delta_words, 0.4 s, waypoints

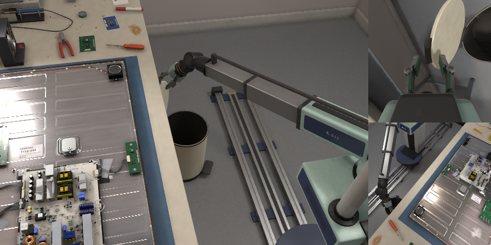R -41 1338 1377, -58 80 17, 77 60 -22, 44. Camera 1976, 3 76 65, 100 -4 0

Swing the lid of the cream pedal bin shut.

R left 9 down 32 away 3 tipleft 1
